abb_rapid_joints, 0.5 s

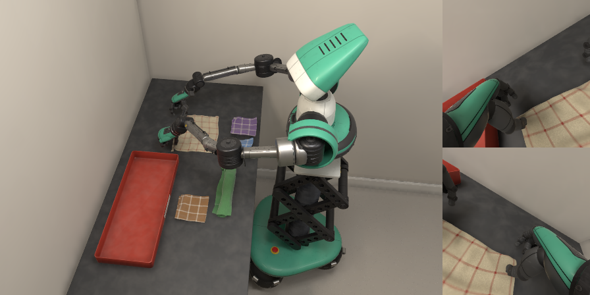R joints 75 35 -76 63 68 -47 28, 676 -185 883, -4 18 -98, 100 10 -2, 28, tips 15 17 125, 15 77 126, 6 44 74, -10 41 66, -22 39 60. L joints 89 15 -102 61 61 -49 70, 666 22 885, -1 -17 -99, -100 -9 3, 30, tips 15 -16 124, 15 -78 125, 6 -44 74, -10 -41 66, -22 -39 60. Torso joints 279. Base. Camera 150 1208 2229, 15 -66 -74, -98 -21 0
T_ROB_R: MoveAbsJ [74.6,35.3,-76.1,63.4,68.1,-47.3,27.6], vmax, fine, tool0;
T_ROB_R: g_MoveTo 28.5;
T_ROB_R: Set_thumb [14.6,16.8,124.8];
T_ROB_R: Set_index [15.3,76.9,125.6];
T_ROB_R: Set_middle [6.0,43.6,74.5];
T_ROB_R: Set_ring [-9.5,40.6,65.8];
T_ROB_R: Set_little [-21.5,38.8,59.6];
T_ROB_L: MoveAbsJ [88.6,15.2,-101.7,61.2,61.3,-49.2,69.5], vmax, fine, tool0;
T_ROB_L: g_MoveTo 29.7;
T_ROB_L: Set_thumb [15.0,-16.2,124.5];
T_ROB_L: Set_index [15.2,-77.8,125.4];
T_ROB_L: Set_middle [6.5,-43.9,74.4];
T_ROB_L: Set_ring [-10.2,-40.5,66.2];
T_ROB_L: Set_little [-21.6,-39.2,59.9];
Set_torso [278.8];
Set_base [0.0,0.0,0.0];

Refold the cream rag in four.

T_ROB_R: MoveAbsJ [75.4,45.9,-77.1,81.2,65.1,-50.7,36.6], vmax, fine, tool0;
T_ROB_R: g_MoveTo 30.5;
T_ROB_R: Set_thumb [14.7,15.2,124.8];
T_ROB_R: Set_index [15.2,77.8,125.6];
T_ROB_R: Set_middle [6.0,43.4,74.7];
T_ROB_R: Set_ring [-9.5,40.6,65.9];
T_ROB_R: Set_little [-21.1,38.9,58.9];
T_ROB_L: MoveAbsJ [93.7,23.0,-103.6,80.4,56.9,-55.2,80.8], vmax, fine, tool0;
T_ROB_L: g_MoveTo 30.8;
T_ROB_L: Set_thumb [15.1,-15.3,124.5];
T_ROB_L: Set_index [15.3,-78.7,125.4];
T_ROB_L: Set_middle [6.5,-43.1,74.1];
T_ROB_L: Set_ring [-10.2,-40.5,66.4];
T_ROB_L: Set_little [-21.3,-39.5,59.2];
Set_base [0.0,0.1,0.0];
